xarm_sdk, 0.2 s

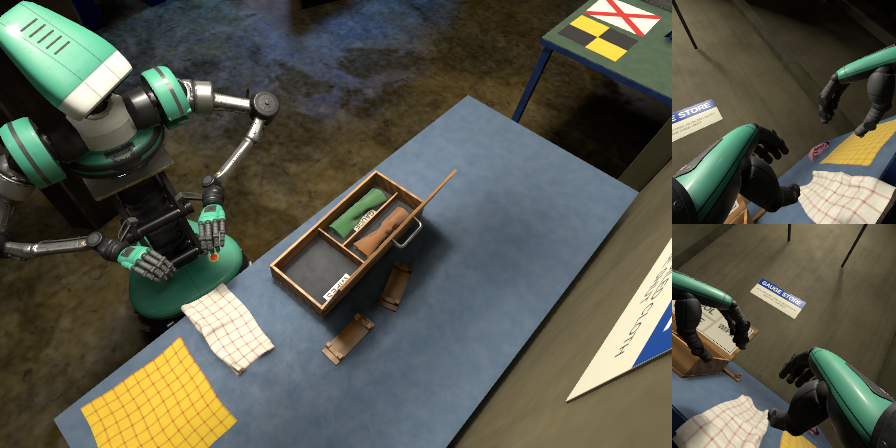R 501 -63 968, 73 39 -56, 49 27 83, 45, tips 15 17 124, 21 76 126, 4 77 125, -13 78 121, -27 79 110. L 502 68 967, 72 -38 -58, -51 27 -82, 45, tips 15 -17 124, 21 -77 125, 4 -77 125, -13 -77 121, -27 -79 109. Base. Camera 1244 -50 2069, -44 35 -82, 60 80 2
right.set_servo_cartesian([500.8, -63.2, 968.1, 124.0, 0.2, 118.1])
right.set_gripper_position(400)
right.move_thumb(14.9, 16.5, 124.4)
right.move_index(21.2, 76.5, 125.7)
right.move_middle(3.8, 76.8, 125.2)
right.move_ring(-12.5, 77.6, 121.2)
right.move_little(-27.2, 79.2, 109.6)
left.set_servo_cartesian([501.5, 68.2, 966.9, -125.2, 0.1, -117.8])
left.set_gripper_position(400)
left.move_thumb(14.8, -16.7, 124.3)
left.move_index(20.9, -76.6, 125.2)
left.move_middle(4.0, -77.1, 125.3)
left.move_ring(-12.8, -77.1, 121.3)
left.move_little(-27.2, -79.4, 108.9)
base.move(0.0, 0.0, 0.0)

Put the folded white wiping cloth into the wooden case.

right.set_servo_cartesian([501.2, -62.2, 967.9, 124.1, 0.3, 118.1])
right.set_gripper_position(403)
right.move_thumb(14.7, 16.0, 124.4)
right.move_middle(3.9, 76.2, 125.9)
right.move_little(-27.1, 79.0, 109.5)
left.set_servo_cartesian([502.0, 69.2, 966.5, -125.2, 0.0, -117.7])
left.set_gripper_position(402)
left.move_thumb(14.9, -16.9, 124.3)
left.move_index(20.8, -76.9, 125.2)
left.move_middle(4.0, -77.9, 125.4)
left.move_little(-27.2, -79.2, 108.9)
base.move(-4.1, -37.9, 3.3)
